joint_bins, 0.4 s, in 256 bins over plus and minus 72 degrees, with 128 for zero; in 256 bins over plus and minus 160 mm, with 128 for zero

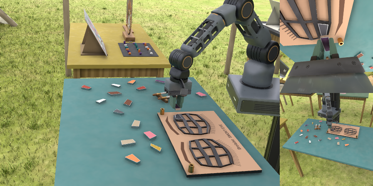R joints -39 42 86 0 52 -71, 465 332 868, 1 0 -100, 94 35 1, 19. Torso joints 462. Base. Camera 558 1566 1441, 4 -92 -40, -100 -7 5

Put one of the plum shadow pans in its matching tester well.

122 126 140 128 118 136 0 128 128 128 128
